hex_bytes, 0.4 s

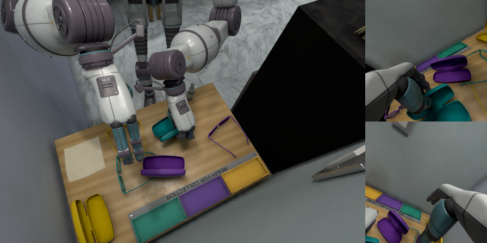R -102 455 186, 5 98 -18, 29 -18 -94, 119, tips 21 -14 152, 30 130 154, 6 130 155. L 30 658 276, 0 100 0, -55 0 84, 8, tips 21 -43 152, 33 -71 154, 9 -72 153. Base. Camera 743, 6 90 43, 100 -6 0

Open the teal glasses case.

8008008008008008000008008008008008008008008008008007FF7EB800800800C447FC8A180F803749805802757806800800800
